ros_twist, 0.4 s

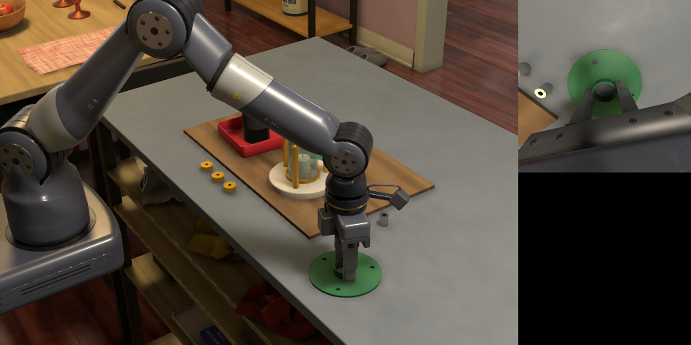R 432 -404 18, -1 0 -100, -36 -93 0, 39. Base. Camera -214 -1224 842, 44 73 -52, 85 -53 -4

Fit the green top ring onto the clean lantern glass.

twist: {linear: {x: 0.002, y: 0.001, z: 0.062}, angular: {x: 0.00, y: 0.00, z: 0.00}}
gripper: {position: 0.029}
cmd_vel: {linear: {x: 0.000, y: 0.000}, angular: {z: 0.000}}
